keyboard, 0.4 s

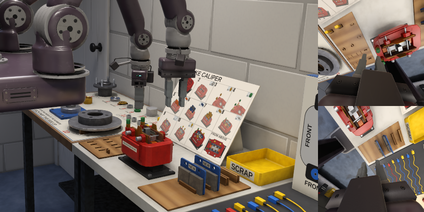R 57 301 1220, -1 100 0, 98 1 22, 28. L -52 377 1480, 0 100 1, -3 1 -100, 28. Base. Camera 557, 1 25 97, 100 -4 0

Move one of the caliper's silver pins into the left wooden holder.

L> a17 r5 s48 q16
